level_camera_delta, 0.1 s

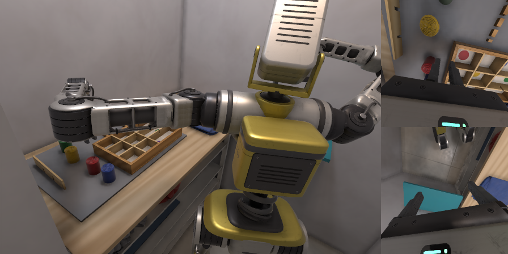R 412 280 752, 0 100 0, -100 0 10, 110. L -359 462 645, 1 100 0, 54 -1 84, 22. Base. Camera 582, 4 51 86, 100 -7 0

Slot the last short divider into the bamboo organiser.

R500500500 L451500467500501501500
